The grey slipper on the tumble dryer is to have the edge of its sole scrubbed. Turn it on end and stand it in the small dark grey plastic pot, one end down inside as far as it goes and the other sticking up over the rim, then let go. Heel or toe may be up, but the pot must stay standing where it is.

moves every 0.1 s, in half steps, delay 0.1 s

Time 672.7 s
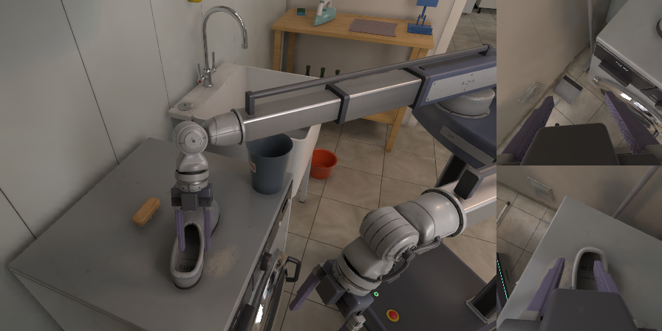C540 R471649352500591458400500500045e495592388 L527649309461591483460500592080e574592330

R502530500e500532498 L502532500e500532500
R500546500e499544496 L500546500e495544497
R500556500e499548492 L500556500e491548495
R502558502e499546492 L500558502e491546497
R502554500e501546496 L502554502e496546499
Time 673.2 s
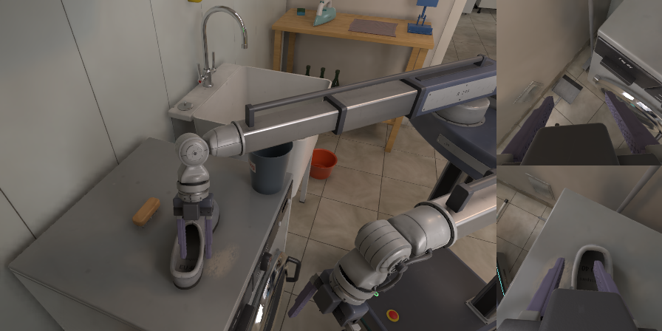C540 R471658352500591459400500500045e495601388 L527658309462591483460500592080e573601330

R502550500e500546500 L502550502e500546500
R500540502e501546506 L502542500e506546501
R500526502e501532508 L502526500e506532501
hold
hold
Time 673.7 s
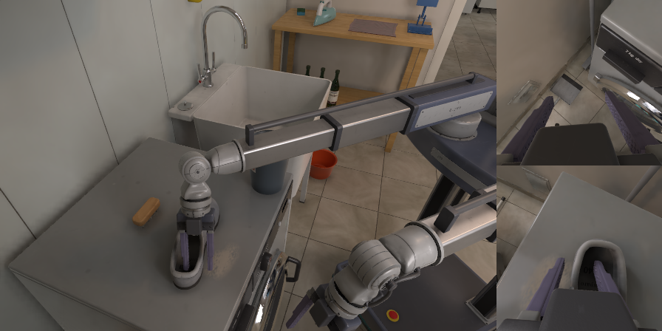C540 R471670352500591458400500500045e495612388 L527669309461591483460500592080e574612330

hold
hold
R502496502500500500460
R502496502500500500460
R502496502500500500460
R502498500500500500461
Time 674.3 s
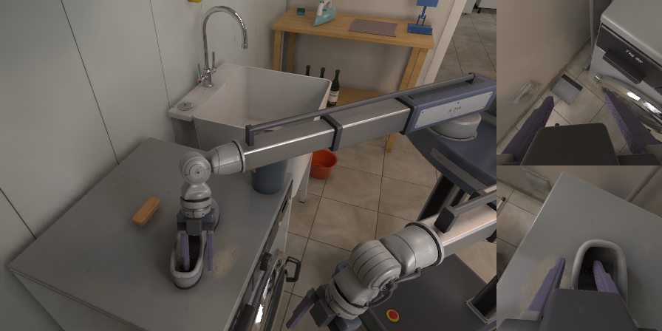C540 R472669352500591458400500500039e495612389 L527669309461591483460500592080e574612330

hold
hold
hold
hold
hold
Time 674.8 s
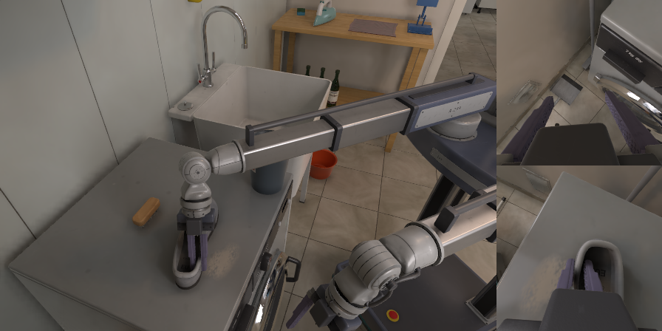C540 R472669352500591458400500500013e495612388 L527669309461591483460500592080e574612330

hold
hold
hold
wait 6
R500496502
R500486502e502490502 L500488502e498490500
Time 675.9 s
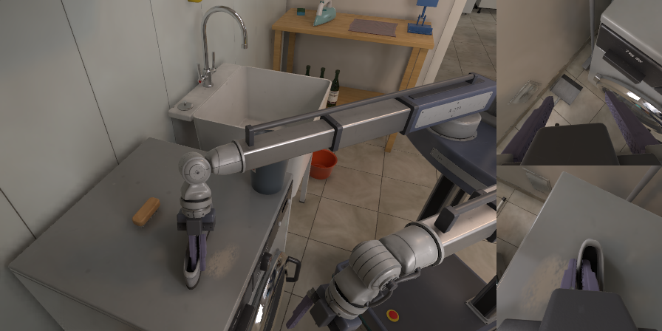C540 R472669352500591459400500500007e495612388 L527669309461591483460500592080e574612330

R500472502e502474502 L500472502e498474500
R502454502e502460502 L502454500e502460500
R502442500e503454504 L502442500e506454501
R502436500e503452506 L502436500e509452503
R502440502e503452504 L502440502e505452503
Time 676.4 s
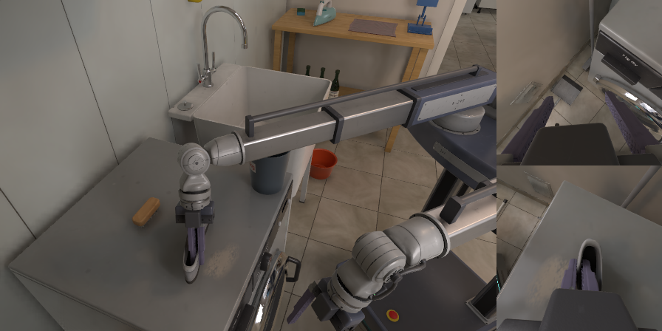C540 R471662352500590457400500500007e495605389 L527662309461590483460500592080e574605330

R502440502e502454502 L502442502e502454502
R502442502e502454500 L502444502e500454500
R502442500e502454500 L502442500e500454500
R502448502e501454496 L502448500e498454498
R502462500e500460490 L502462500e491460495
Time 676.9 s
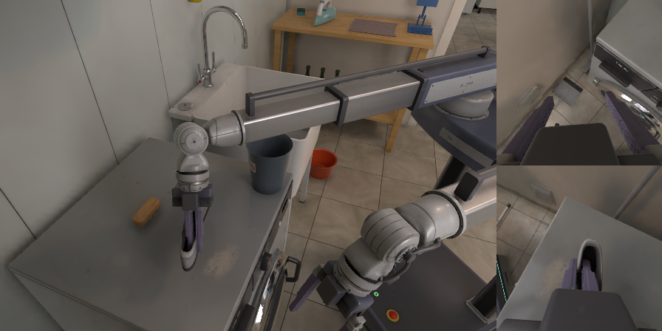C540 R472649352500590456400500500007e495592390 L527649309460590482460500592080e575592330

R502480500 L500480502
hold
R500500502
L502498500
hold
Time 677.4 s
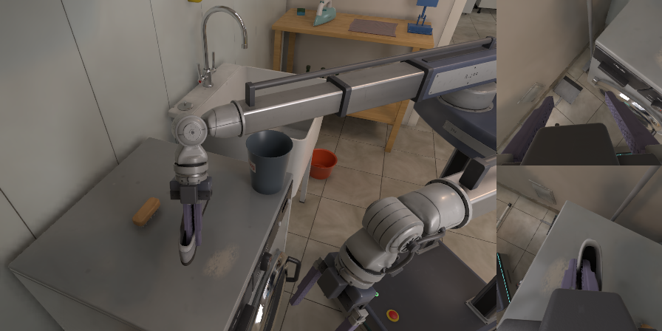C540 R472644352500591458400500500007e495587389 L527644309461591483460500592080e574587330

R503496506
R502488524492500503500
R503478544483500505500
R508466562472498505500
R511456567466496506500
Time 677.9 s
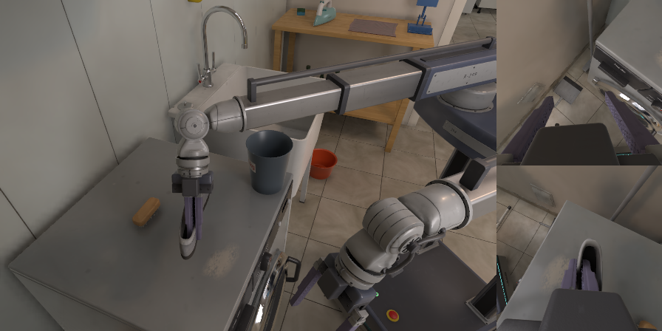C540 R472643356499588453400498500007e496587396 L527644309461591483460500592080e574587330

R515448566463496508500
R520444558463496508500
R522440549463498508500
R522436545465498508500
R525432542463498510500
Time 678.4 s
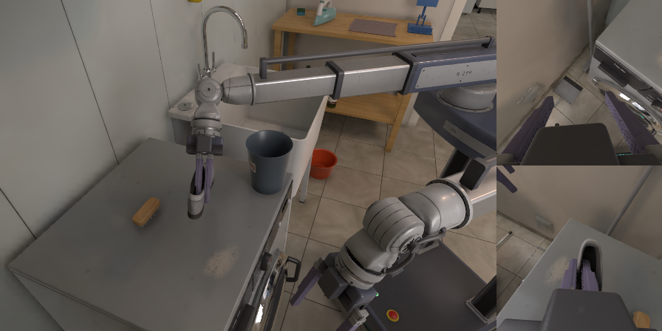C540 R476630372496568427400492498007e503587423 L527644309461591483460500592080e574587330

R527428542463498510500
R529426542463498512500
R530422544463500512500
R531420543463500510500
R536418545463500510500
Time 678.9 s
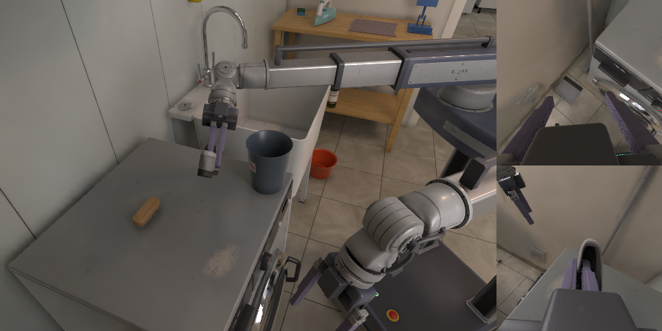C540 R482613383491540409402482501007e512587443 L527644309461591483460500592080e574587330

R538416548463502512500
R541416552463504510500
R546414559463504510500
R549416563465504508500
R555418566464504506500
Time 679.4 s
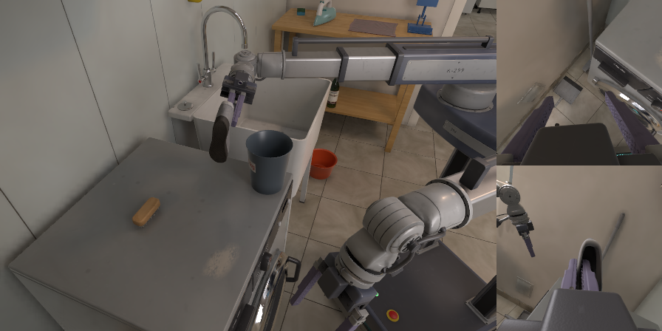C540 R492592396487507401404475511007e525587458 L527644309461591483460500592080e574587330

R560422567466504504500
R564430570470504501500
R571438571473504496500
R576450569476504490500
R579462564481502485500
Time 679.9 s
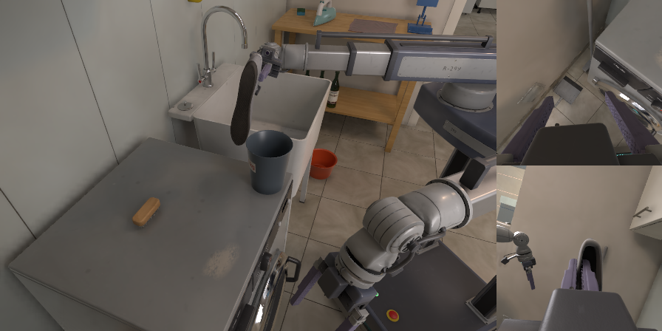C540 R507574414483479404405479522007e543587472 L527644309461591483460500592080e574587330

R569478551487500482500
R552490534493500483500
R529496517
hold
hold
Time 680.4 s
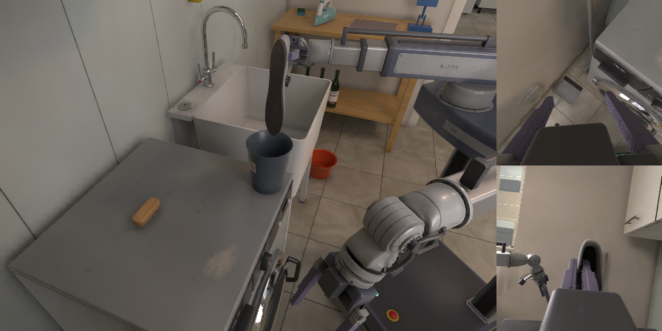C540 R522570426478471407403494525007e561587479 L527644309461591483460500592080e574587330

hold
R502496498500500500500
hold
R502500500 L502502500
R502510500e500512500 L502510500e500512500
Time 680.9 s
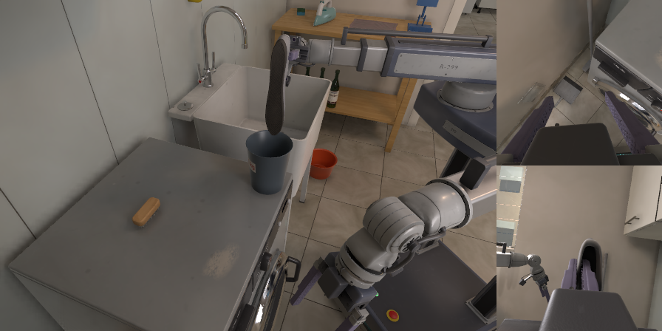C540 R522569426478471407403494524007e560587479 L527644309461591483460500592080e574587330

R502522500e500524500 L502522500e500524500
R502534498e500536500 L500534500e500536500
R500544500e498542500 L500544500e496542499
R500552500e498546502 L500554500e493546497
R502558500e500546502 L502560500e491546495
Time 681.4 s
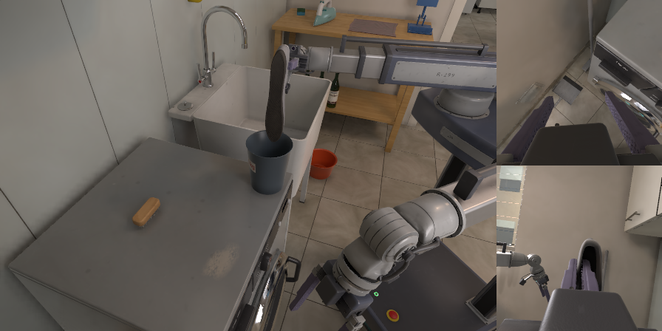C540 R522576426478471407403494524007e560594479 L527651309461591483460500592080e574594330

R502552500e500546500 L502556500e493546497
R502550500e500546500 L502556500e498546498
R502548500e498546500 L500552500e498546498
R502550500e500546500 L500556500e498546498
R500550500e498546500 L502556500e498546498
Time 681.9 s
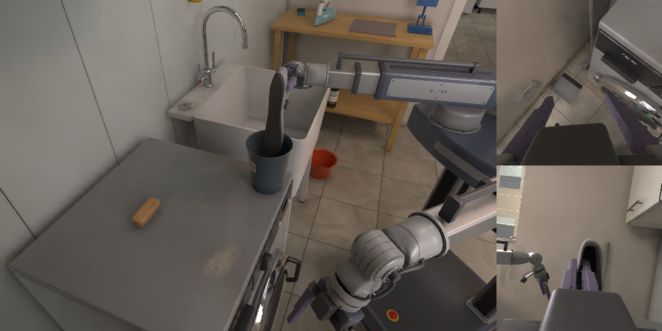C540 R522590426478473406403494524007e561607480 L527664309463591483460500592080e573607330

R500548500e498546500 L502554500e500546498
R502548498e500546500 L502554500e500546498
R502548498e500546500 L500554500e498546498
R502548500e500546500 L500554500e498546498
R500548500e500546500 L500554500e498546498
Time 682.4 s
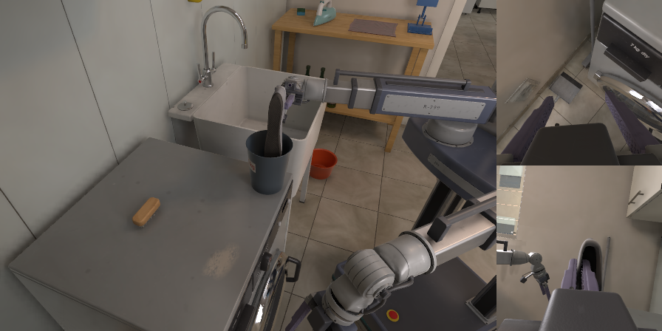C540 R522602426478473406403494524007e561619479 L527676309463591483460500592080e573619330

R502550500e500546500 L502554500e498546498
R502548500e500546500 L502552500e500546500
R502540500e500546498 L502546500e502546502
R500530500e498540498 L500536500e504540501
R500518500e498524498 L500520500e502524502
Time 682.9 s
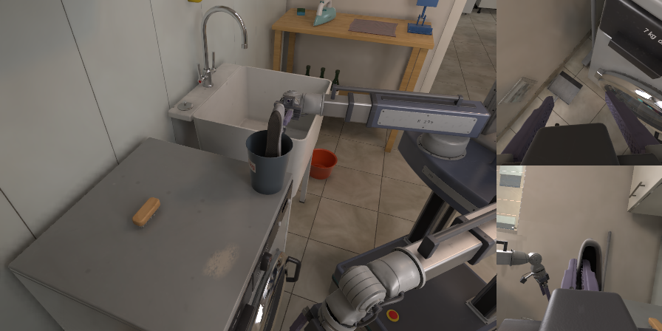C540 R522614426478472407403494524007e561632480 L527689309462591483460500592080e574632330

R502504500
hold
R500500498
hold
hold
R500500500500500500538
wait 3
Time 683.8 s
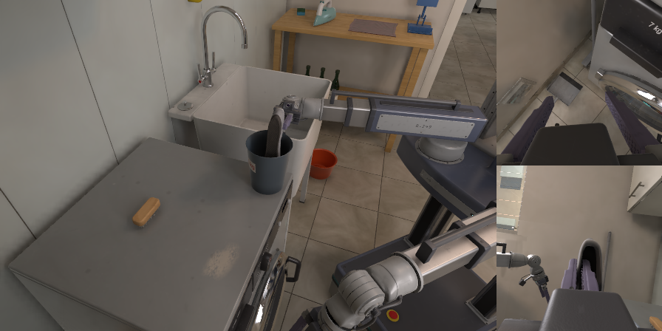C540 R522617426478471407403494524007e560635479 L527691309461590483460500592080e574635330

hold
hold
hold
hold
hold
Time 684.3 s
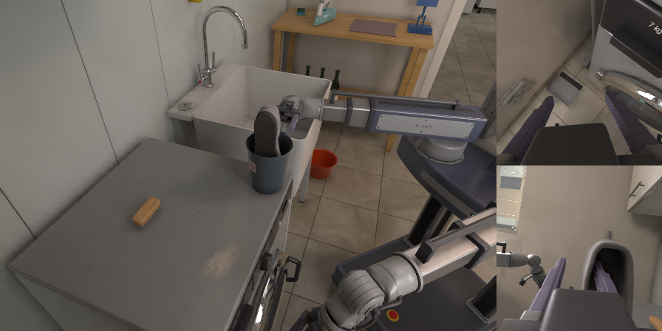C540 R522617426478471407403494524044e560635479 L527691309461591483460500592080e574635330

hold
R503498504
R505498517
R510498537
R513500557
R517498568
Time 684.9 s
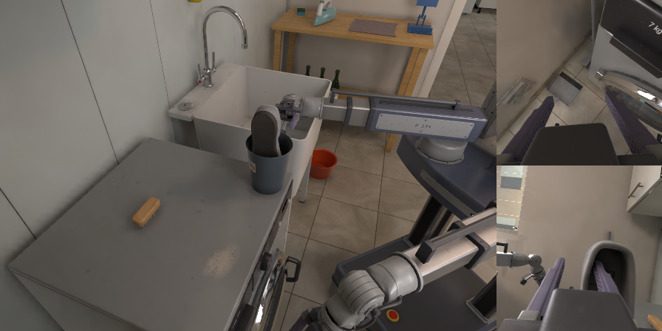C540 R523617429478471407403494525045e561635482 L527691309461591483460500592080e574635330

R518498572
R518498572500500500535
R518498572
R517498568
R514498561
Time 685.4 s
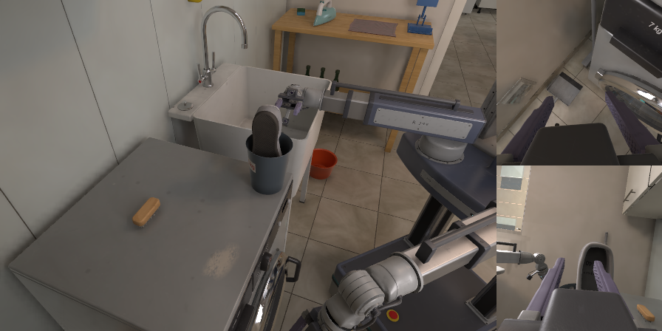C540 R527617448478471407403494525045e565635497 L527691309461591483460500592080e574635330

R511498545
R506496523
hold
hold
R502498498
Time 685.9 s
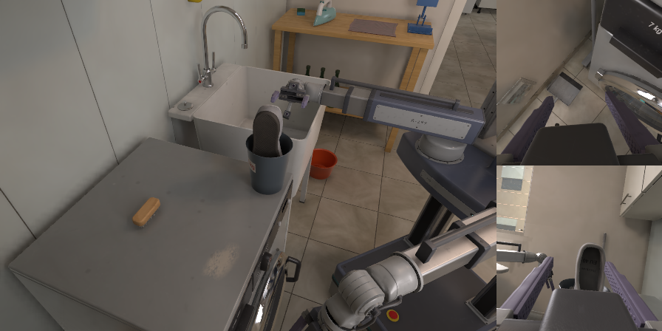C540 R530617458478471407403494525080e566635505 L527691309461590483460500592080e574635330

hold
hold
hold
R502498498
hold
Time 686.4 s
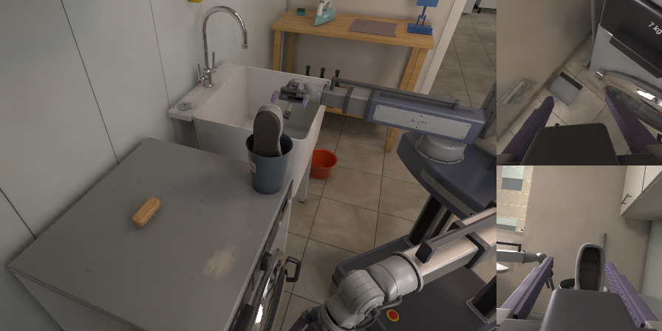C540 R530617457478471407403494525080e566635505 L527691310461591483460500592080e574635330

hold
